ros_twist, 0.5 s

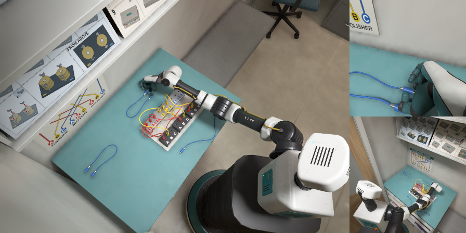R 656 -478 5, 27 46 -85, 86 -50 0, 14, tips 19 27 106, 17 68 108, 6 43 74, -10 40 66, -22 39 59. Base. Camera 448 212 1272, 2 -41 -91, -99 -15 5

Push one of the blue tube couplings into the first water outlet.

twist: {linear: {x: -0.001, y: -0.001, z: -0.004}, angular: {x: 0.00, y: 0.00, z: 0.00}}
gripper: {position: 0.014}
thumb: {thumb_x: -0.004, thumb_y: -0.001, thumb_z: 0.000}
index: {index_x: 0.000, index_y: 0.000, index_z: 0.000}
middle: {middle_x: 0.000, middle_y: 0.000, middle_z: 0.000}
ring: {ring_x: 0.000, ring_y: 0.000, ring_z: 0.000}
little: {little_x: 0.000, little_y: 0.000, little_z: 0.000}
cmd_vel: {linear: {x: 0.000, y: 0.000}, angular: {z: 0.000}}
